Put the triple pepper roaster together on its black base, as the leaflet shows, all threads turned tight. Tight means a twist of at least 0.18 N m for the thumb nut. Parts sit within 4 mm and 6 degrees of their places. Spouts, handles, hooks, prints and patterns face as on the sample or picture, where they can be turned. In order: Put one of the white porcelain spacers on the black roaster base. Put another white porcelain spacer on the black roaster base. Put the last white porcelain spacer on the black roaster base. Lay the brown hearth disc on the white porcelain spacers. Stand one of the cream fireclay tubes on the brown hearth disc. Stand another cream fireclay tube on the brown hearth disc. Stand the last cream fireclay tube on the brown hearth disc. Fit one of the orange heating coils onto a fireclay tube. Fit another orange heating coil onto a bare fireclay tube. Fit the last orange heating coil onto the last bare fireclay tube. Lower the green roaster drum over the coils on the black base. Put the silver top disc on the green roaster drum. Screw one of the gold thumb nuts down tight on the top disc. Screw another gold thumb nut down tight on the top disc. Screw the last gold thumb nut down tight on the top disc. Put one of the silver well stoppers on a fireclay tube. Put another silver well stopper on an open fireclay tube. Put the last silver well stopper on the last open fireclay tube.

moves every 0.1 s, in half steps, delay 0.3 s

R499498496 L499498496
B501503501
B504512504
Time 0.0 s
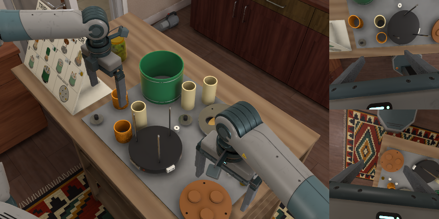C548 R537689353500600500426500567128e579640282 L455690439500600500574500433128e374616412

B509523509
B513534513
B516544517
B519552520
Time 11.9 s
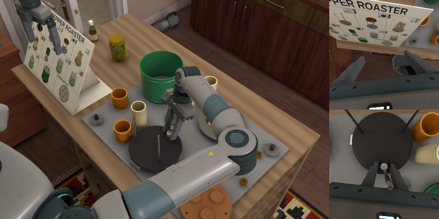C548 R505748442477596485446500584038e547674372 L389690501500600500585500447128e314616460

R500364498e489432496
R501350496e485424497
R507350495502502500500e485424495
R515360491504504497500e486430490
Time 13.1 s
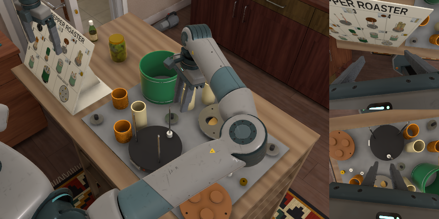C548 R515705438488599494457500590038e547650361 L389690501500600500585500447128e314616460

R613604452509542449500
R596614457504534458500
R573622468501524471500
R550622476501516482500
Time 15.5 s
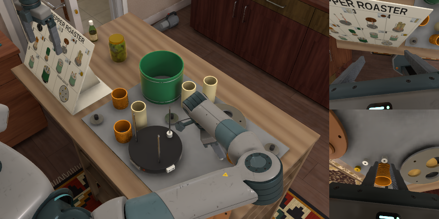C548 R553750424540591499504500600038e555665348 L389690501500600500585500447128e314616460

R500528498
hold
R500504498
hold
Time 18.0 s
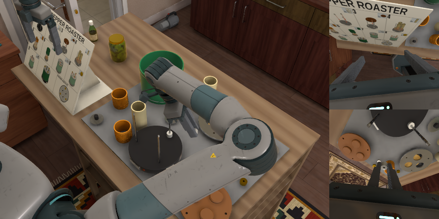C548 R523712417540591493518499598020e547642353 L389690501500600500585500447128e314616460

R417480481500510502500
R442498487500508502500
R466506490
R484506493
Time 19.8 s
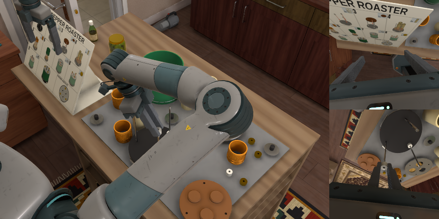C548 R496705412539591488530500595020e532626365 L389690501500600500585500447128e314616460

R502534498
R500550498
R499568496e509534525
R499582496e510542529
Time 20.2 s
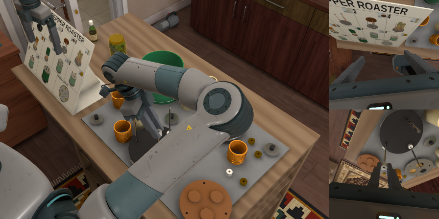C548 R496708412539591488530500595020e533628366 L389690501500600500585500447128e314616460

R499588496500500502500e510548531
R499590496e510554533
R500590498e510556533
R502590498e508558533
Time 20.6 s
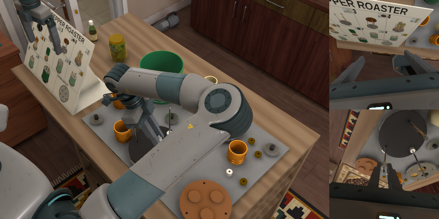C548 R496716412539591488530500595020e534633370 L389690501500600500585500447128e314616460

R500588498
R500576498
R499562496
R499544496500500500500
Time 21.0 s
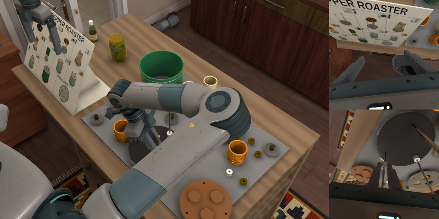C548 R496734412538592488530500595020e536642376 L389690501500600500585500447128e314616460

R501530496
R500516498
hold
hold
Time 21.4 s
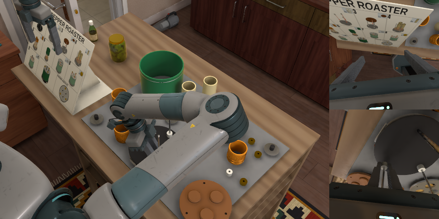C548 R496746412538592488530500595020e537650380 L389690501500600500585500447128e314616460

hold
R502500498500500500518
hold
hold
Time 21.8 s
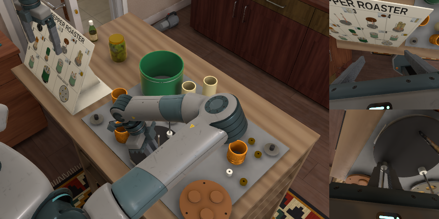C548 R496748412539591488530500595020e537652381 L389690501500600500585500447128e314616460

hold
R499490496
R499474496
R500446498
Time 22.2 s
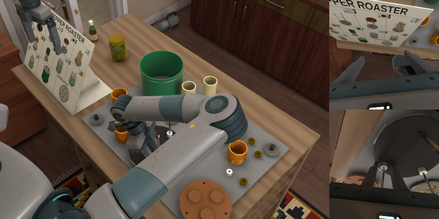C548 R496748412539591487530500595038e537652381 L389690501500600500585500447128e314616460

R500410498e496440468
R506380497500502502500e496424450
R511358496501504504500e499418433
R525360493501506506500e511432420
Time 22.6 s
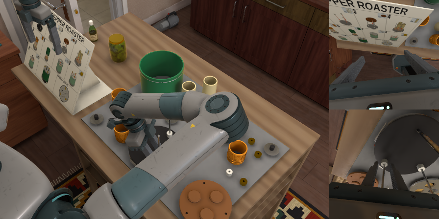C548 R496745412539591488530500595038e537649379 L389690501500600500585500447128e314616460

R541378490504512509500e522454412
R563412488507518515500e538486403
R581448484508526521500e553516394
R601480483514536528500e566546379
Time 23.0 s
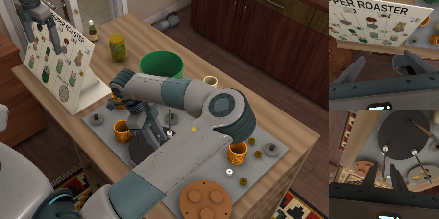C548 R499720412536593488532500595038e537636369 L389690501500600500585500447128e314616460

R619506483521546535500e572572364
R631524483528554539500e569590350
R639534483532558539500e556596349
R638544486533558536500e542596359
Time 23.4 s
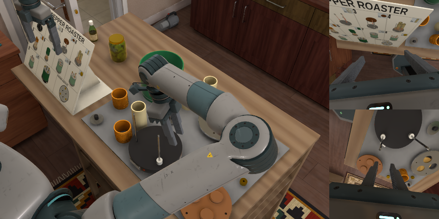C548 R513711410521597489548500588038e545636350 L389690501500600500585500447128e314616460

R634556488534554530500e529594374
R624576490533546524500e518590395
R609598493528538517500e511580418
R586616494520528510500
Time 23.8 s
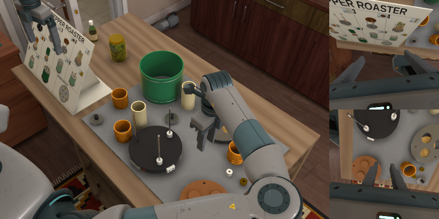C548 R536717408495600504574501567038e555652324 L389690501500600500585500447128e314616460

R560624497513518506500
R534612497509510502500
R514586499
R504554499
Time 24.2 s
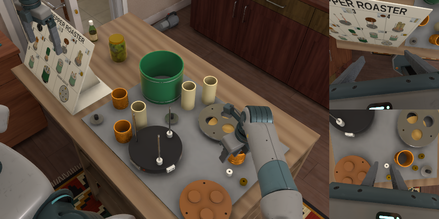C548 R555734406487597521587501549038e558666308 L389690501500600500585500447128e314617460

hold
hold
hold
R498498498
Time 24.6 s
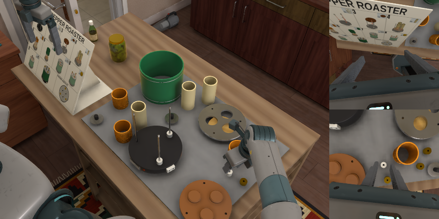C548 R558749406487596524589501546038e559673306 L389690501500600500585500447128e314617460

hold
hold
hold
R496496501
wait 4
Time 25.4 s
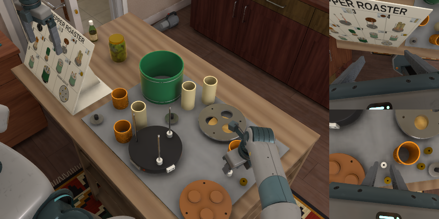C548 R558750406487596524589500546038e559674306 L389690501500600500585500447128e314617460

R498508500
R496518501
R496532501
R498538498
R498536498e502506510
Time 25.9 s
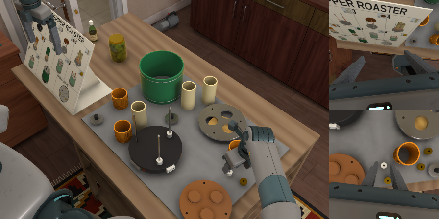C548 R558750407487596524589500546038e559674306 L389690501500600500585500447128e314617460

R498526498
R498514498
hold
hold
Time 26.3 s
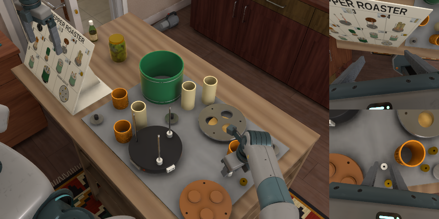C548 R558756407487596524589500546038e559676307 L389690501500600500585500447128e314616460

hold
R498498500502500500479
hold
hold
hold
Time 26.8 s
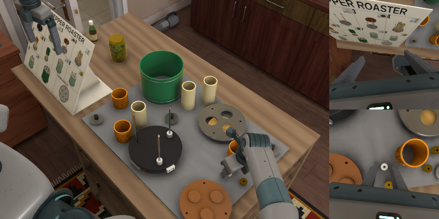C548 R558758407487596524589500546038e559676307 L389690501500600500585500447128e314616460

hold
hold
R500496498
R498484498
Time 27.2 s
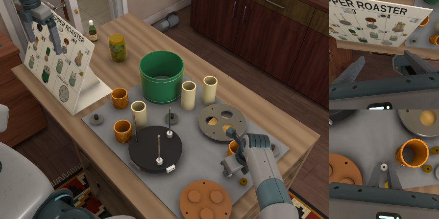C548 R558758407487596525589500546020e559676307 L389690501500600500585500447128e314616460

R498466498
R492434502
R482406503
R463384511e496456513
R444376517
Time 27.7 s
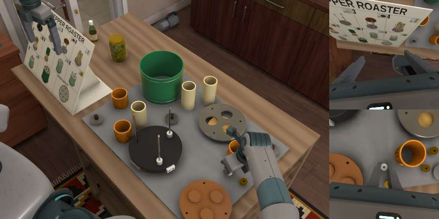C548 R558755407487596525589500546020e559675306 L389690501500600500585500447128e314616460

R421382525498498500500
R406392530
R391406535498496500500
R381420539500496500500
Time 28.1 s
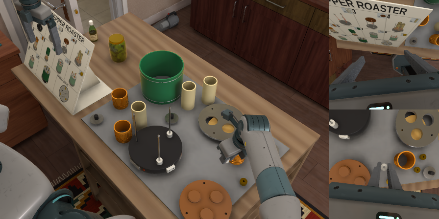C548 R553738409487596525589500546020e558669306 L389690501500600500585500447128e314616460

R373432541500494500500e491444569
R370442543e487442580
R366448544500494502500e482438585
R364454545500494502500
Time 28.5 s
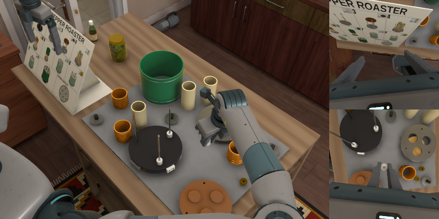C548 R533720415487596524588500548020e558661314 L389690501500600500585500447128e314616460

R364458545
R364460543500496502500
R364460545500494502500e458442602
R366464542e452442601
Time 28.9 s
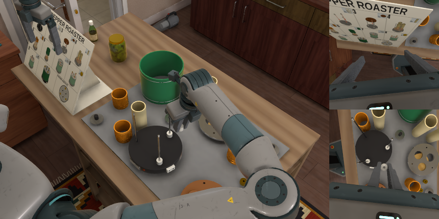C548 R510711423486596524586500551020e555650328 L389690501500600500585500447128e314616460

R377470540e451448593
R396482532502498500500
R427494522
R454504513500498502500
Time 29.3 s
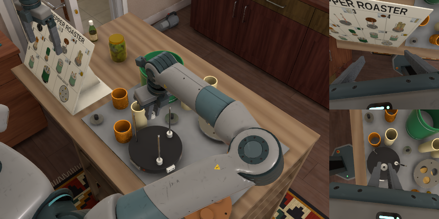C548 R487705431486596523585500553020e548640345 L389690501500600500585500447128e314616460

R476506505500498502500
hold
hold
hold
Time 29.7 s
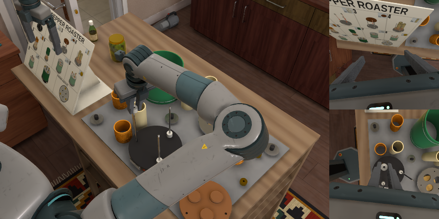C548 R475704435486596523584500554020e542634356 L389690501500600500585500447128e314616460

hold
hold
hold
R504500497
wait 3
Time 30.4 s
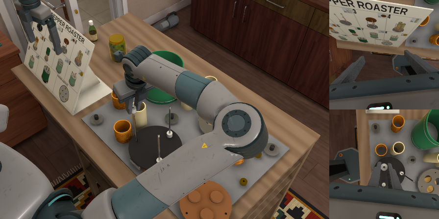C548 R474705436485596523584500554020e541635357 L389690501500600500585500447128e314616460

R499498496
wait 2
R498500498
R498506498
R498514498
R500520498
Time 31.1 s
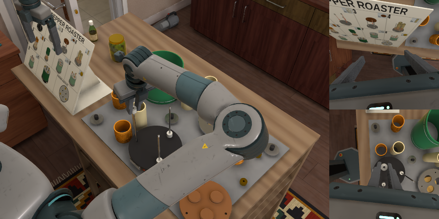C548 R474705435485596523584500554020e541635357 L389690501500600500585500447128e314616460

R500528498
R500536498
R499554496
R500570498e509530517
